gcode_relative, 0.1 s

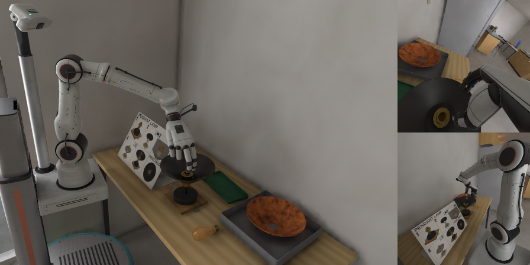R 488 -299 248, 12 -1 -99, -15 -99 -1, 74, tips 21 19 176, 34 114 177, 10 114 178, -14 56 92, -30 56 84. Camera -58 -1252 905, 48 77 -42, 86 -50 8

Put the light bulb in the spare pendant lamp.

G91 G1 X-12.9 Y-19.8 Z4.8 A-0.5 B-2.7 C1.7 S74.8
M100 (ring) 0.0 0.4 1.1
